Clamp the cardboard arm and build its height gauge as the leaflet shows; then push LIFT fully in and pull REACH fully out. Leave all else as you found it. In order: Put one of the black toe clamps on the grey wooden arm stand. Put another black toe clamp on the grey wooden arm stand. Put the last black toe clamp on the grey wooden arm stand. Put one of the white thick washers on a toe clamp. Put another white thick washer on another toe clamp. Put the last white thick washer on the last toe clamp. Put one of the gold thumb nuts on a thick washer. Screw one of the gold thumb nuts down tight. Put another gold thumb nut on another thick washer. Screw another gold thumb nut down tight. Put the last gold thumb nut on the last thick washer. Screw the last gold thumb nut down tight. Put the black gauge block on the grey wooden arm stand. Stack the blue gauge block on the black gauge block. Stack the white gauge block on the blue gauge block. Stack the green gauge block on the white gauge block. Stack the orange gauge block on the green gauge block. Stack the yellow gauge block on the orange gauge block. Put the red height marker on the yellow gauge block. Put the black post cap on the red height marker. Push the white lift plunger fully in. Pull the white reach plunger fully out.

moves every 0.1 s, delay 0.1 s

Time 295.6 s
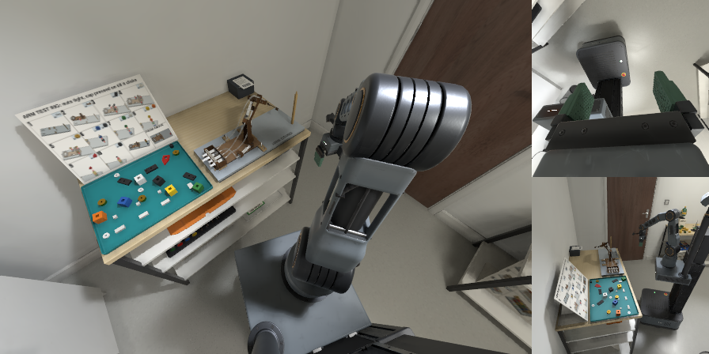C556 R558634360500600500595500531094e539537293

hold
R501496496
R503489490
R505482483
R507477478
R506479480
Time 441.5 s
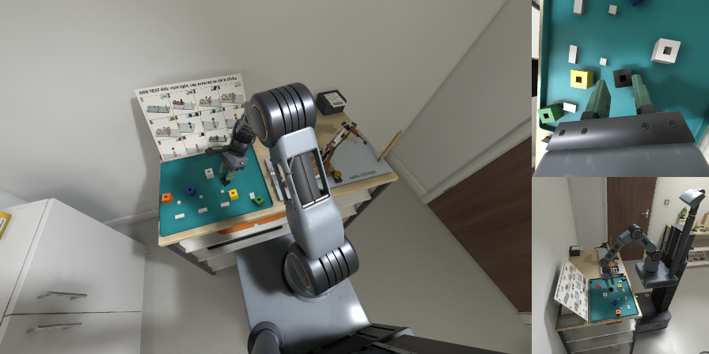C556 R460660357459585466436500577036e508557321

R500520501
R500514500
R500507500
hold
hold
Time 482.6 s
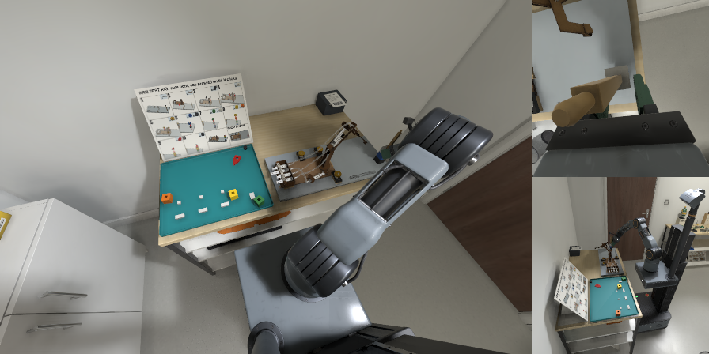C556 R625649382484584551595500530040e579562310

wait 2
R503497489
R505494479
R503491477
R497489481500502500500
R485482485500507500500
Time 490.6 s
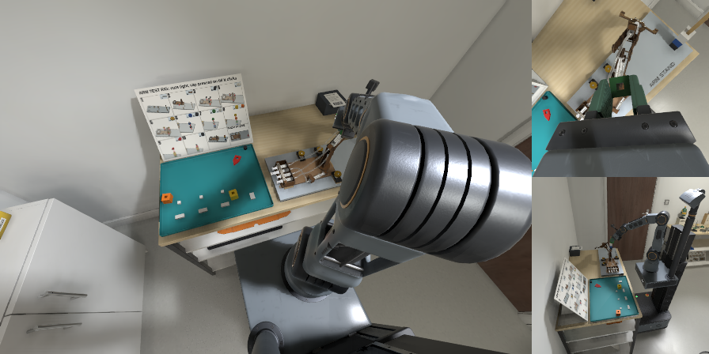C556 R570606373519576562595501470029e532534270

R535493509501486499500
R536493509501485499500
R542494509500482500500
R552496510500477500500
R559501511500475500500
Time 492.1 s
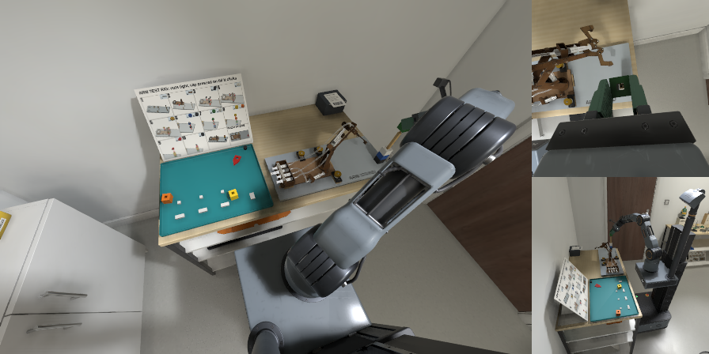C556 R624613385480576562595501530029e572552302

hold
R499500500
R498501500500500499500
R498503500501500498500
R499505500
R500506500500500500500
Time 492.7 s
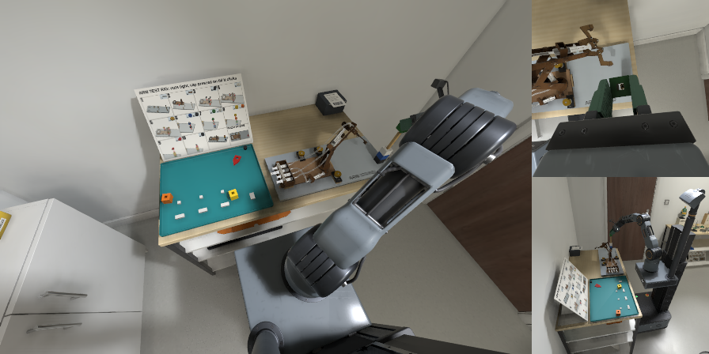C556 R623614385481575563595499530029e571551302

R500506499
R500506499
R500506500
R500506500
R500506500
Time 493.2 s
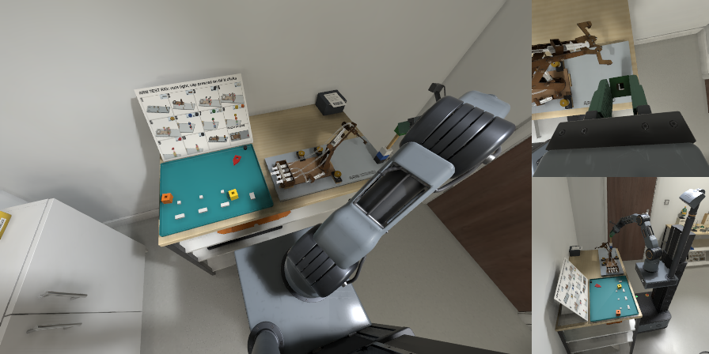C556 R623617385481575563595499530029e572552302

R500506500
R500507500
R499506500
hold
hold
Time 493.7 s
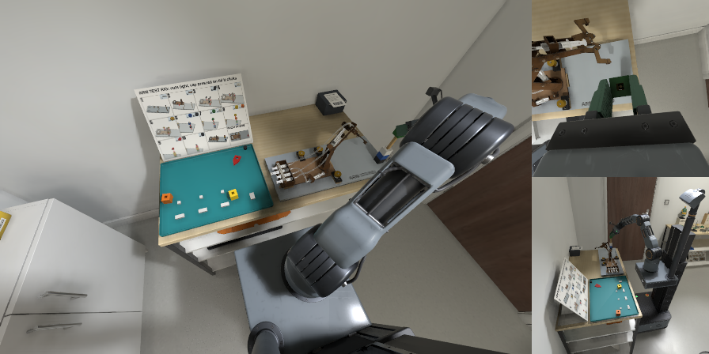C556 R623620385481575563596499530029e572553303

hold
R500508500
R500517500
R499525500
R499528500
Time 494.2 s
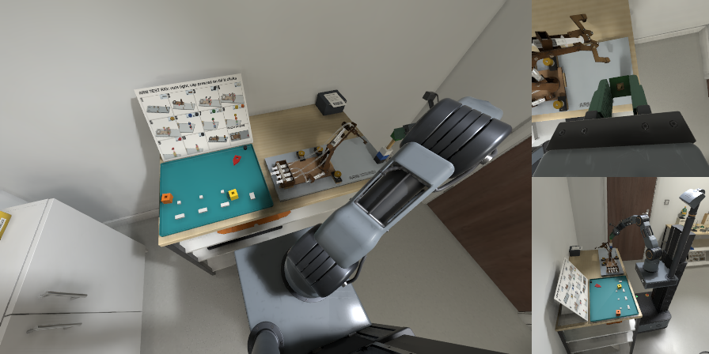C556 R623625385481575563595499530029e573554304

R499529500
R499527499
R499520499
R499513500
R499507500
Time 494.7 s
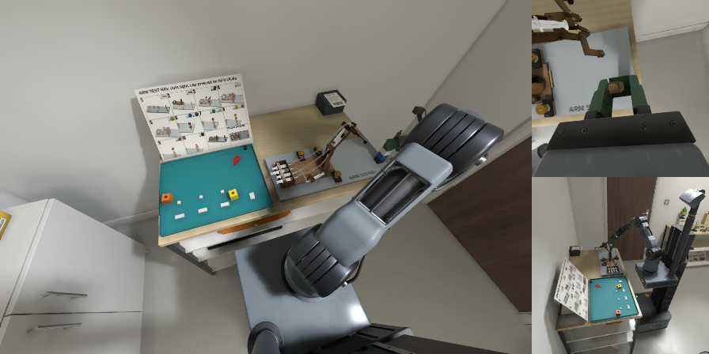C556 R624637385482575563596499529029e576558306

hold
hold
R500500500500500500500
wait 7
R500500500500500500514
R500500500500500500511
hold
hold
hold
hold
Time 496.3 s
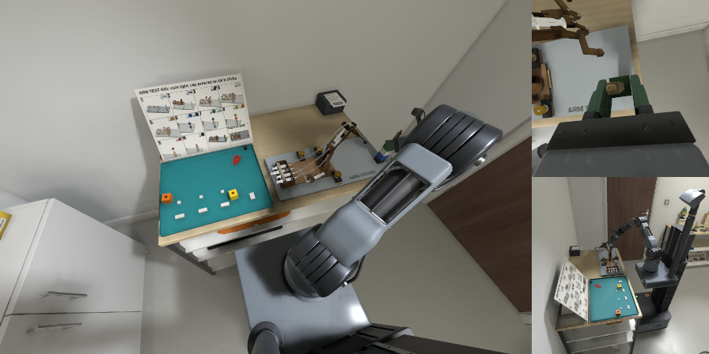C556 R624638385481575563596499529037e577559307

hold
hold
R503497489
R505494477
R503493473
R495495476499499500500
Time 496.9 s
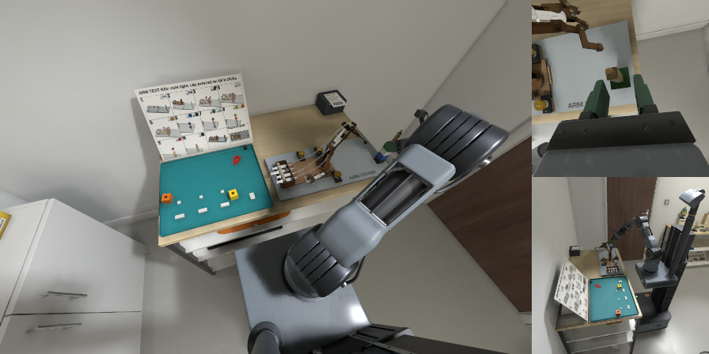C556 R625637381481575563596499529040e577557304

R481496474499496499500
R466497469498492499497
R451498468496484499500
R442500470494477498500
R437501474494474498500
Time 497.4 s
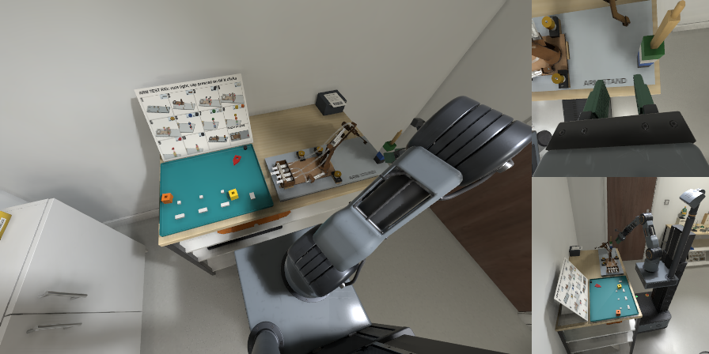C556 R609635364473578557589498545037e566546295

R436502478495475498500
R435502482496477498500
R433503485496479497500
R433503488496481497500
R432504490497481497500
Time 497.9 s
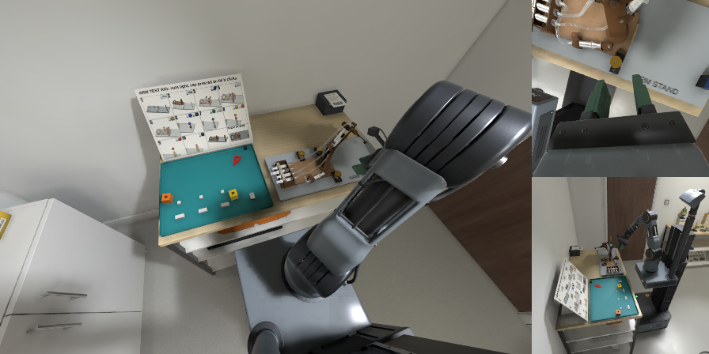C556 R576637353459584536564499577037e550538289

R433504491497482497500
R434504493497483498500
R432504495498484498500
R432505496498484497500
R434505496499485497500
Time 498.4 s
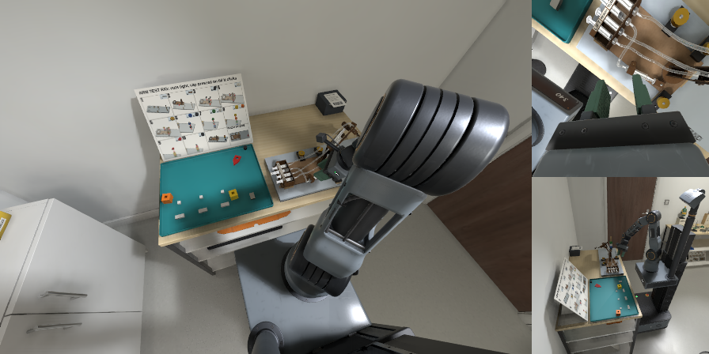C556 R541639348455587519538499592037e538535284

R433505497499485498500
R432505498499486498500
R433506500499486497500
R433506500500486497500
R432506500500487498500
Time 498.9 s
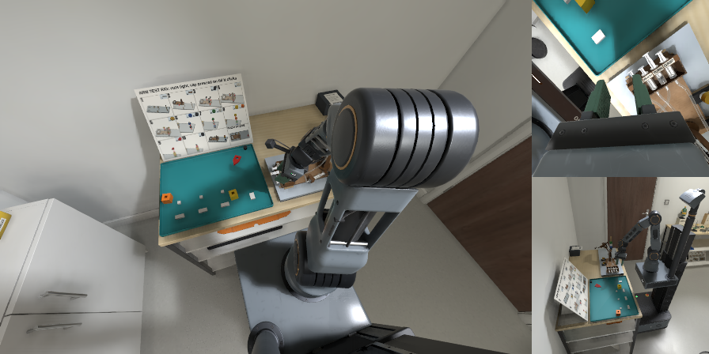C556 R509642346458590507515500599037e532535284

R433506500500488498500
R432507500500488498500
R433507500500490499500
R432507500500492499500
R432507500500494500500
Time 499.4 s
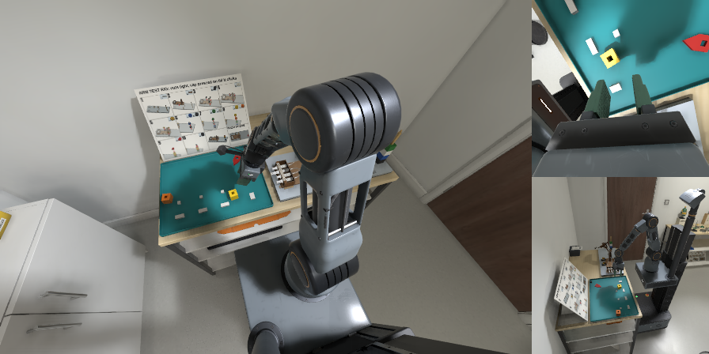C556 R475645344462592498494500600037e521538294

R432508499500495500500
R433508498
R431509497
R432509494
R434510492
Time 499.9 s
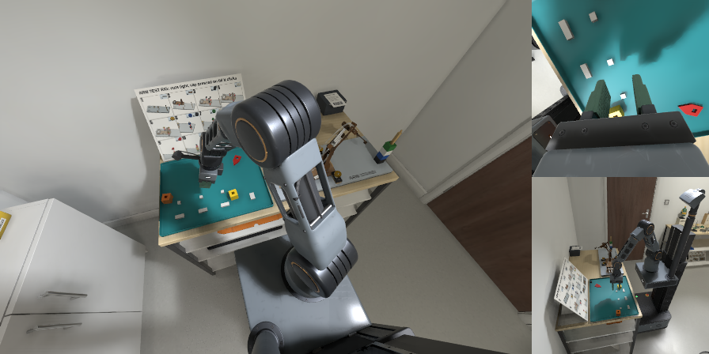C556 R440650343463593495486500599037e503547302

R437510489
R443509487
R456507487
R470505490
R485503494
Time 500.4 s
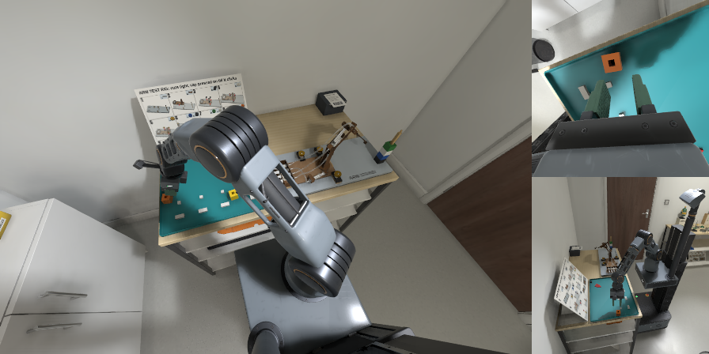C556 R411654337463593495487500599037e486558303

hold
hold
hold
R498507498
R498515496500499500500
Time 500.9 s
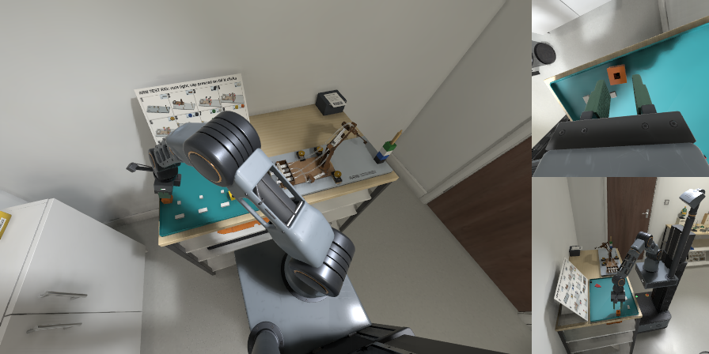C556 R407655335463593495487500599037e484560302

R498522496
R499522498
R500519499
R500514500
R500507500
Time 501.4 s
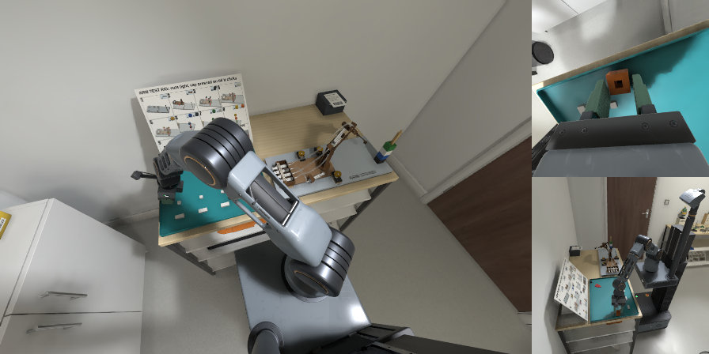C556 R406665333463593494486500599037e480564304

hold
hold
R500499500500500500463
hold
hold
hold
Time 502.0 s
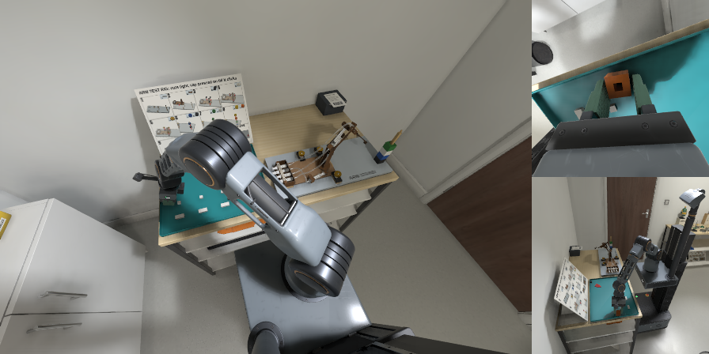C556 R406667333463593495486500599037e480565304

hold
hold
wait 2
R500490500
R502481501
R510478502
